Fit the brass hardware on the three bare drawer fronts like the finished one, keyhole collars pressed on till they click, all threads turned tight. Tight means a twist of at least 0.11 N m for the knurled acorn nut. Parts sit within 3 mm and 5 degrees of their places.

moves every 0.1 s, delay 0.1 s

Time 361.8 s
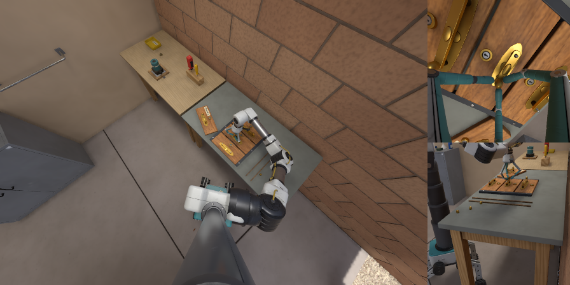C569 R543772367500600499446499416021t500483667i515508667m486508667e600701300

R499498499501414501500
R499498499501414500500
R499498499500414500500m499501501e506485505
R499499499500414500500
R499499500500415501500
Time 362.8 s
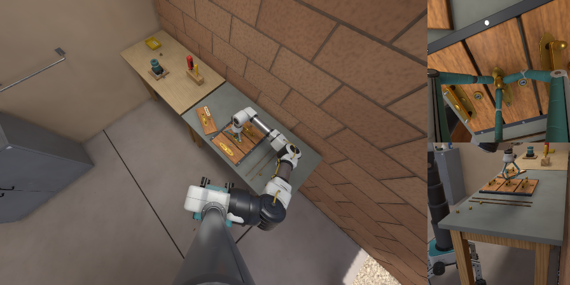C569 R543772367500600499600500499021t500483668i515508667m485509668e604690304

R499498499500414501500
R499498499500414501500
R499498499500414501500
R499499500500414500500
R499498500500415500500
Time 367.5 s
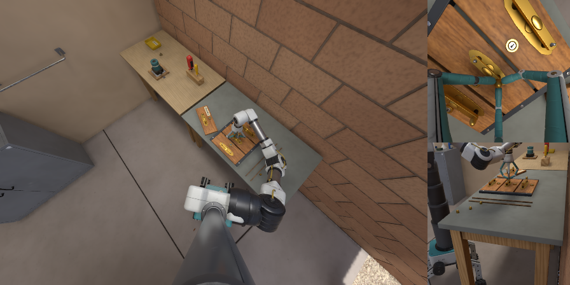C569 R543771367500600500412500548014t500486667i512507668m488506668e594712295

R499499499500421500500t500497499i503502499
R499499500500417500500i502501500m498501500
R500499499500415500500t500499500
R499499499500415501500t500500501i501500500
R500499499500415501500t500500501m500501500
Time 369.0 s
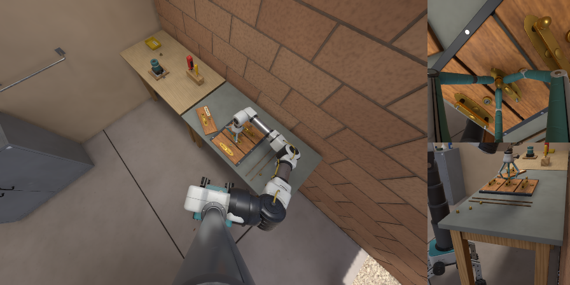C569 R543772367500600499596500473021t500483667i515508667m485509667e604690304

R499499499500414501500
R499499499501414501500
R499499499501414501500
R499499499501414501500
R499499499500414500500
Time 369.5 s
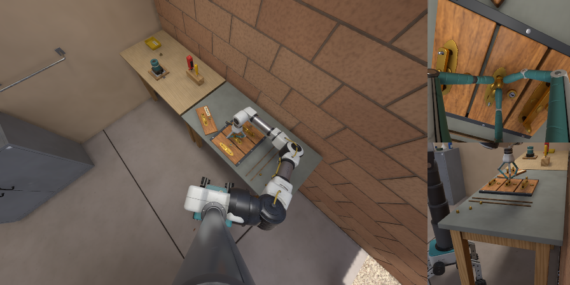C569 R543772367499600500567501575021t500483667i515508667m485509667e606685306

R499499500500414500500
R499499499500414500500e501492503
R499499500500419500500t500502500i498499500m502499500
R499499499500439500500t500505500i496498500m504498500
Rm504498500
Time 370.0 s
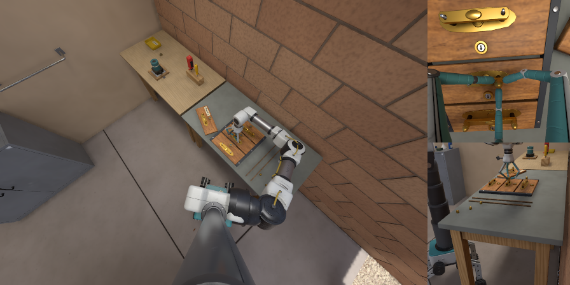C569 R543772367500600500467500594017t500486667i513507667m487508667e606681307

Rt500505500i496498500m504498500
R499499499500494500500t500501500i499500500m501500500
Rt500504497i496497497m505497497
R499499500t500508494i491494494m510494493
Rt500511493i488492492m513492491
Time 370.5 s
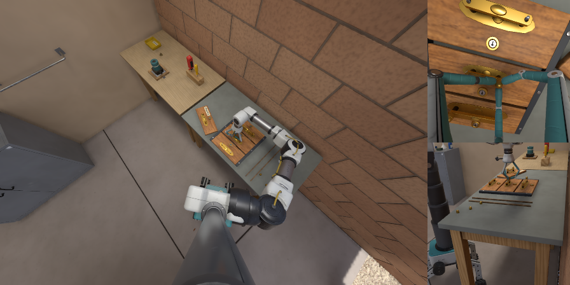C569 R543772367500600499453500588012t500488667i511506667m489506667e606681307

Ri488493493
hold
hold
R499498500500525500500
R499498500500550500500
R499498500500571499500
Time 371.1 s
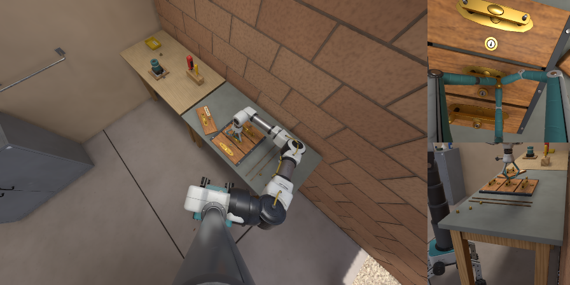C569 R543772367500600500470500595011t500489666i511505666m489506667e606682307

R499498499500580499500
R499498499499584499500
R499498499500585500500
R499498499500585500500
R499498499500585500500
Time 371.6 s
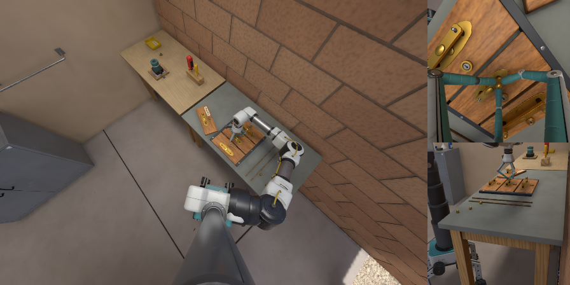C569 R543772367500600500569500572011t500489666i511506666m489507667e606685306

R499498499500585500500e498516494
R499498499500585499500
R499498499500585499500
R499498499500585499500
R499498499500585500500t500509495i487495493
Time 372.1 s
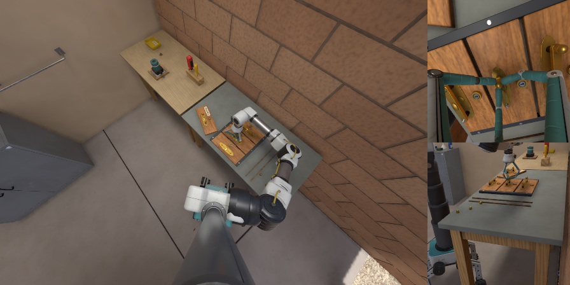C569 R543772367500600499596500471011t500489666i511506666m489506667e604691304

R499498498500585500500
R499498498500585500500
R498498498500585499500
R498498499500585499500
R498498499500585499500e492519492
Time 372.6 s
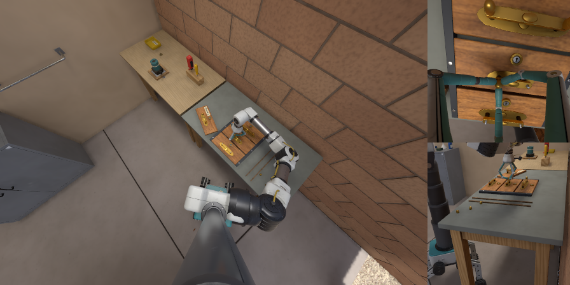C569 R543772367500600499527499404011t500489666i511506666m489506667e603695302

R498498499500585500500
R498498499500586500500
R498498499500586499500
R498498499500585499500
R498498499500585499500
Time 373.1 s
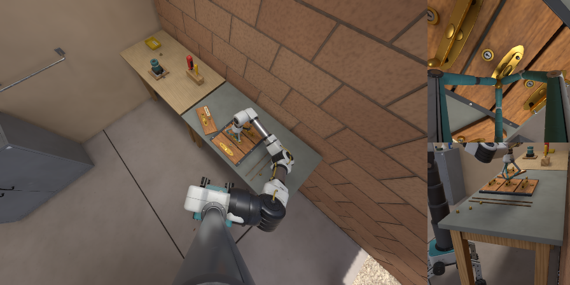C569 R543772367499600499426499433011t500489666i511506667m489506667e600702299

R498498500500585499500
R498498500500585499500
R498499500500582499500t500507497i490496495m510494494e484521491
R498498500500563499500t500502499i496499498m504498498
R499499500500537499500t500499500i500501500m499500500
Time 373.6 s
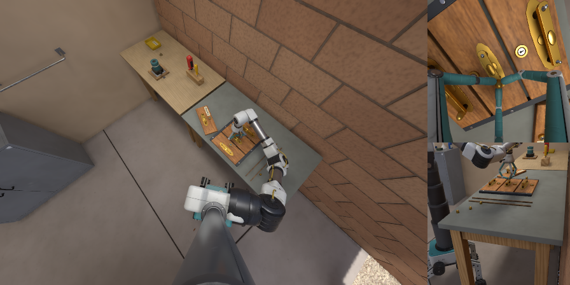C569 R543772367500600500410500543011t500488667i511506667m489506667e594711295

R499499500500495500500i501501500m499501500
R499499500500459500500t500499499i501501500m498501500
R499499499500433500500t500498499i502501500m498501500
R499499499500421500500i502501500m498501500
R499499499500417500500t500498500
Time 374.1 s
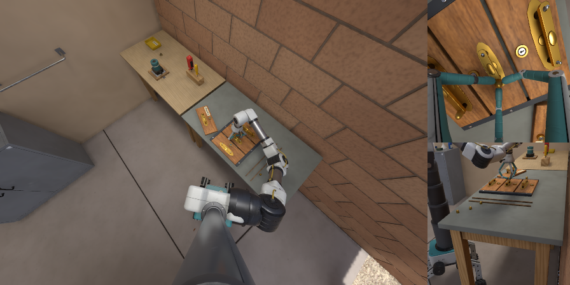C569 R542772367500600500401500514017t500485666i513507667m487508667e595709296

R499499499500416500500i501501500
R499499499500415501500t500499501i501501500m499500500
R500499499500415501500e510483506
R500499499500414501500
R499499499500414500500
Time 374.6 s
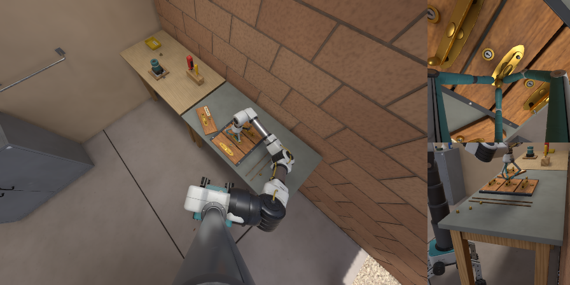C569 R543772367500600499453499412021t500483667i515508667m485508667e601700300

R499498499501414500500
R499499499500414500500t500499500
R499499499500414501500
R499499499500414501500
R499499499500415501500
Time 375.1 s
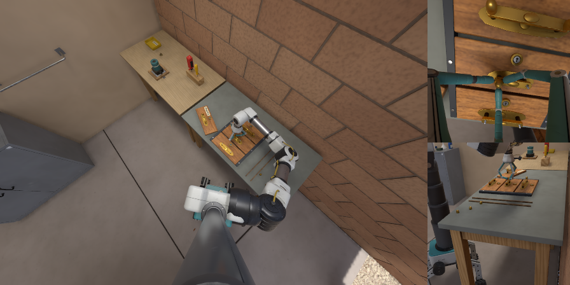C569 R543772367500600499559499419022t500482667i515508667m485508667e603694303

R499498499500415501500
R499499499500415500500
R499498499500414501500e504489504
R499499500500414501500
R499499499500414501500
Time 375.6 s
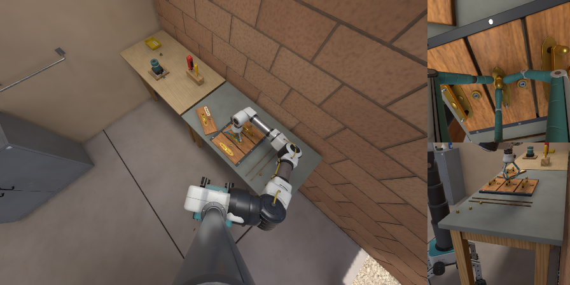C569 R543772367500600499598500517022t500482667i515508667m485508667e605688305

R499499499500414501500
R499498500501414500500
R499499499500414500500
R499499500501414500500
R499499499500415501500
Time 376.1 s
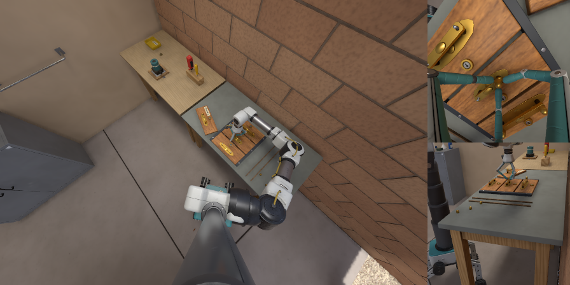C569 R543772367500600500527500596022t500482667i515508667m485508667e606683307

R499499500500419501500t500502500i498499500m503499500
R499499499500439500500t500505500i496498500m504498500
R499499499500463500500m504498500
Rt500505500i496498500m504498500
Rt500501500i499500500m501500500
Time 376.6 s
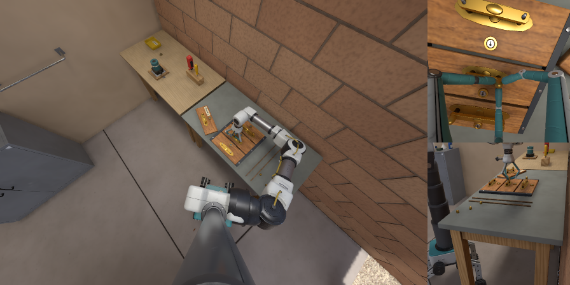C569 R543772367500600500454500589014t500487668i511507668m488506668e606680308

Rt500504497i495497497m506497496
Rt500508494i490494493m511494493
Rt500511493i488492492m513493491
Rt500510494m513493492
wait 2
R498498499500525499500
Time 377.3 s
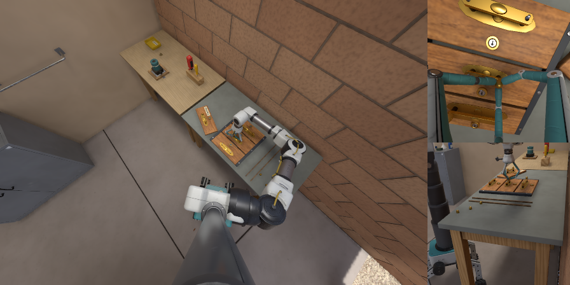C569 R543772367500600500453500588011t500488666i511506667m489506667e606680307

R498498499500549499500
R498498499500571499500
R498498499500580500500
R499498499500583500500
R499498499500585500500e499515494
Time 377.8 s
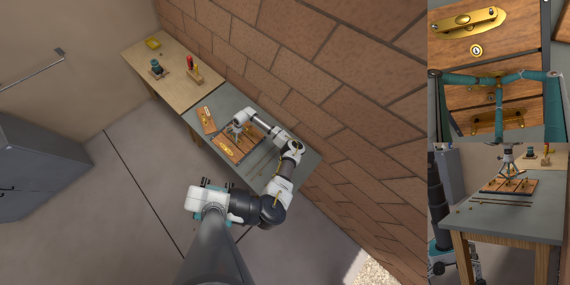C569 R543772367500600500520500598011t500488666i511505667m490507667e606683306

R499498499499585499500
R499498499499585499500t500509495i487495492
R499498499499585499500
R499498499500585499500
R499498499500585499500
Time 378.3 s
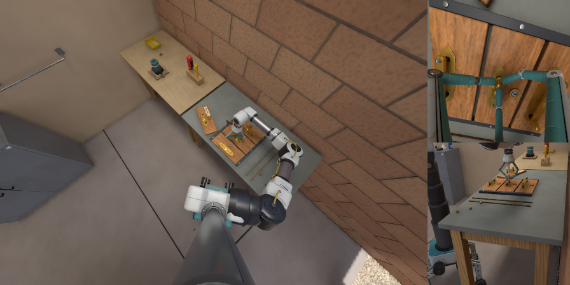C569 R543772367500600499597500526011t500488666i511505667m490507667e605688305

R499498499500585499500
R499498499500586499500
R499498499500586499500
R498498499500586499500e495518492
R498498499500585499500
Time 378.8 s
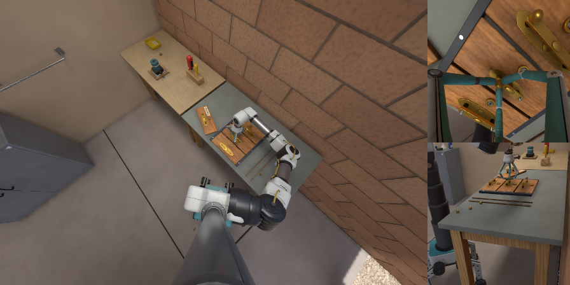C569 R543772367500600499574499433011t500488666i511505667m490507667e604692303

R498498499500585499500
R498498499500585499500i486496492m512491492
R498498499500585499500
R498498499500585499500
R498498499500585499500
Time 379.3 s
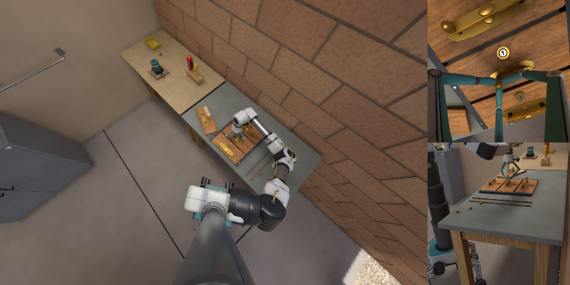C569 R543772367500600499462499408011t500488666i511505667m490507667e601700300

R498498499500585499500
R498498499500585499500e489521490
R498498500500585499500
R498498500500585499500
R499498500500582499500t500506497i489497494m509493494
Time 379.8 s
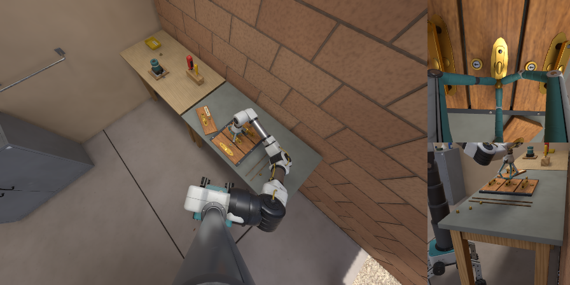C569 R542772367499600499402499482011t500488666i511505667m490507667e598706297

R499498500500563499500t500502499i496499498m503497498
R499498500500536499500t500499500i501500500m500501500
R499499500500495499500i501501500m499501500
R499499499500459500500t500498500i502501500m498501500
R499499499500434500500i502502500m498501500
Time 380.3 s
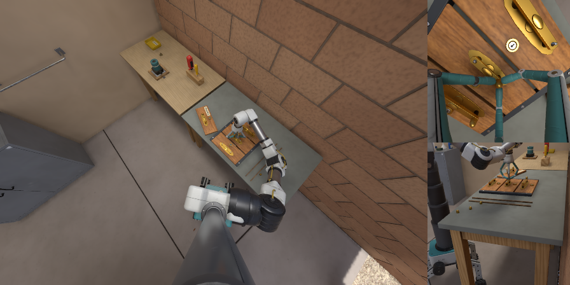C569 R543772367500600500414500551014t500486667i512506667m489508667e594711295

R499499499500422500500t500498499m498501500
R499499499500417500500
R499499499500415500500t500499500i501501500m498501500
R499499499500414501500t500499501e511483506
R500499499500414501500m499500500
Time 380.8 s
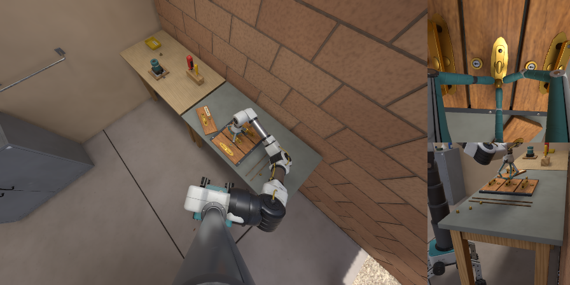C569 R543772367500600499413500450020t500484666i515508667m486509667e600702299

R499499499500415501500
R499499499500415501500
R499499499501415500500
R499499499501414501500i500501500
R499499499501414501500
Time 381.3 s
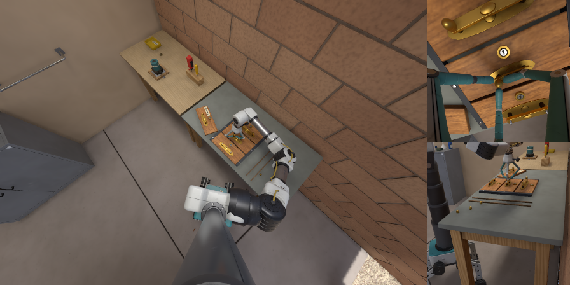C569 R543772367500600499507499400021t500483667i515508667m485509667e603696302

R499498500500414501500
R499499499500414500500
R499498500500414500500
R500499499500414500500
R499499499500415501500
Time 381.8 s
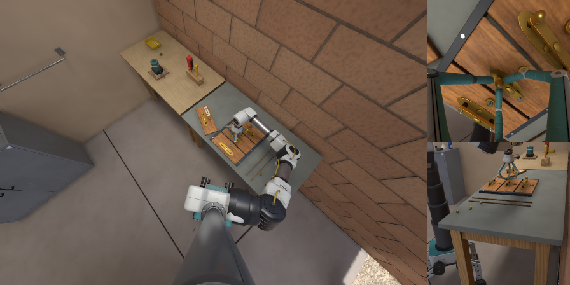C569 R543772367500600499593500463022t500483667i515509667m485509667e604690304

R500499499500415501500
R499499499500415501500
R500499500500414501500t500500501
R499499499500414500500e502492502
R499499499500414500500
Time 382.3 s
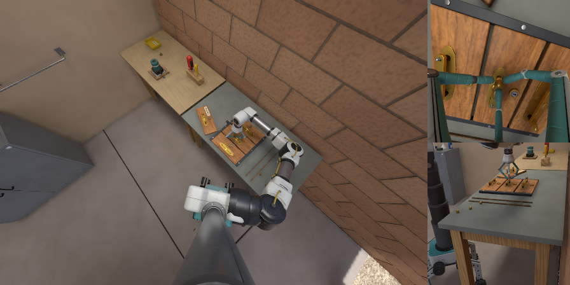C569 R543772367500600499574501567021t500483668i515509667m485509667e605685306

R498498499500414500500
R499499499500414501500
R499498500500418501500t500503499i498498500m502499500
R499499499500439501500t500505499i496497500m504497500
R499499499t500505500
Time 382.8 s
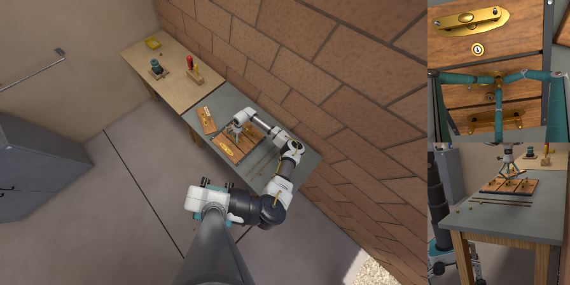C569 R543772367500600499473501596018t500485667i514508667m486508667e606681307

R499499499500484500500t500501500i496498500m504498500
Ri499500500m501500500
Rt500505497i495497497m506497497
Rt500509494i490494493m510495493
Rt500511493i487492492m513493492
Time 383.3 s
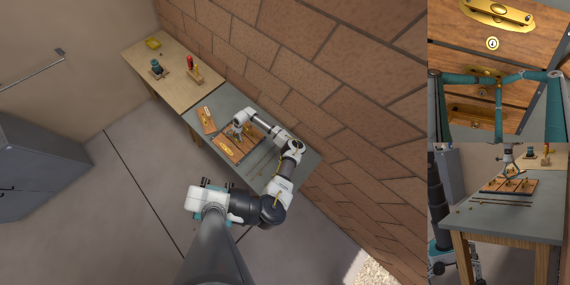C569 R543772367500600499453501588012t500488666i511506667m489506667e606681308

Rt500510494
hold
Rt500509495
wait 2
R498498499500522499500t500513492i484490489m517491489
R498498499500545499500i483490489
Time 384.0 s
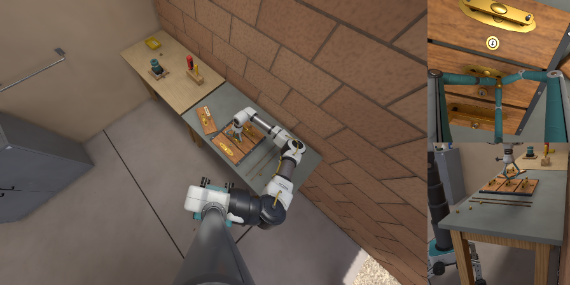C569 R543772367500600499453500588011t500488666i511506667m489506667e606681307

R498498499500564499500i482490488m518491488
R498498499500573499500t500513492
R498498499500576499500
R498498499500577500500
R498498500500577500500
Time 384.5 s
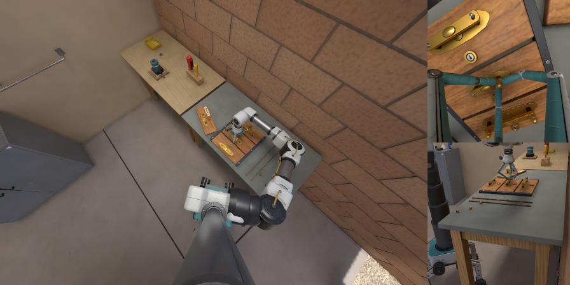C569 R543772367500600499542501591011t500489666i511506666m489506667e605684306

R498498500500578500500
R499498500500578499500
R499498500499578499500
R499498500500577499500e497515494
R499498500500577500500
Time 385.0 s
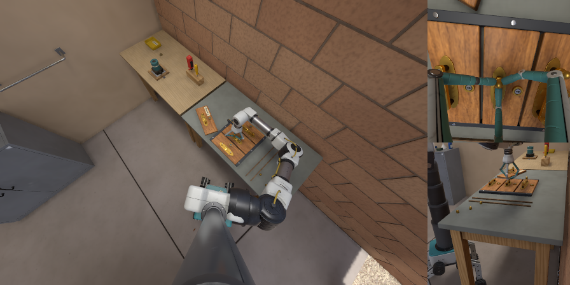C569 R543772367500600499599500512011t500489666i511506666m489506667e605688305

R499498500500577500500
R499498499500578500500
R499498499500578499500
R499498499500576499500
R499498499500567499500
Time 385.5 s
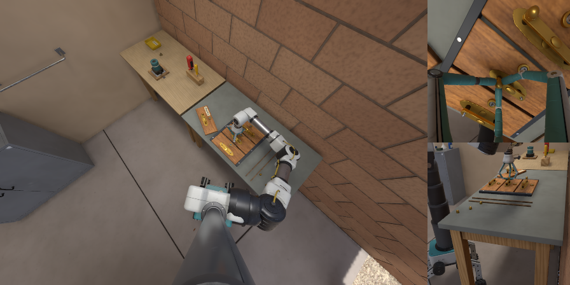C569 R543773367500600500563500422011t500489666i511506666m489506667e603694303

R499497499500557500500
R499497499500548500500t500511495i484491490m516492490
R499497499500544500500t500508497i487493492m513494492
R499498499500542500500
R499498499500541500500
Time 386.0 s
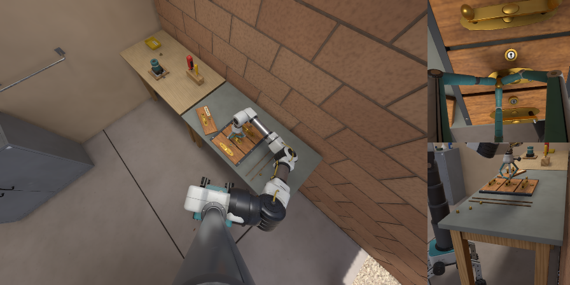C569 R543772367500600499501499400011t500488667i511505667m490507667e602697301

R499498499500541500500t500509495
R498498499500541500500
R499498499500541500500
R498498499500541499500i485496491m512491491
R498498499500541499500
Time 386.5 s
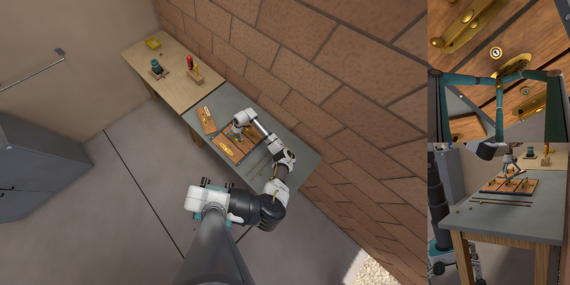C569 R543772367499600499449499414011t500489666i512504667m490508667e601700300

R498498499500541499500
R498498499500541500500i484496491m512490491
R498498499500541500500i484497492
R499498499500541500500t500510494i482497490m513489490e494512495
R499498499500540499500t500511494i480497489m514487489
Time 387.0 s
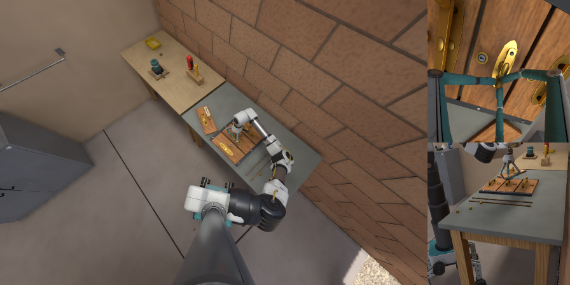C569 R543773367499600499412499452012t500489666i512503667m491508667e599703299

R499498499500534499500t500513492i478496487m516486487
R499498499500526499500m515485487
R499498499500519499500
R499498499500516499500i478497487
R499498499501515499500
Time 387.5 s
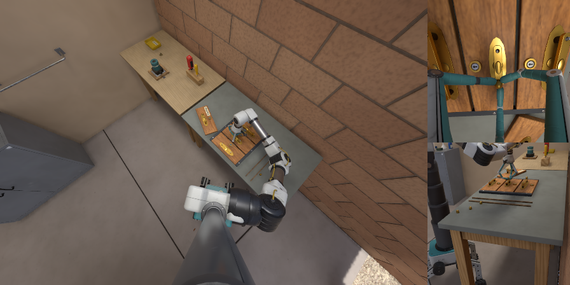C569 R543773367499600499401499483012t500489666i512503667m491509667e598706297

R499499499500497500500
R499499499500493500500i477498487m514482487
hold
hold
Ri477499487m514482487
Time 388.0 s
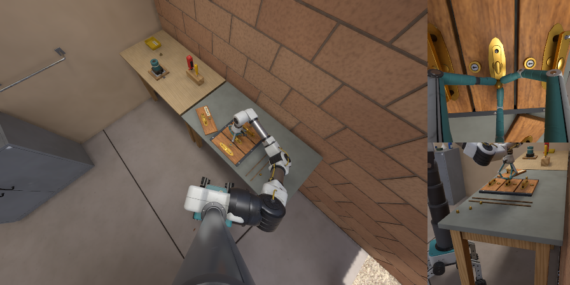C569 R543773367499600499402499482011t500489666i512503666m491509667e598706297

Rt500508495i486497492m510489492
Rt500502499i496499499m503497499
Rt500499500i501500500m500500501
Rt500499500m499501500
Rt500498500i502501500m498501500
Rt500498500i502502500m497501500
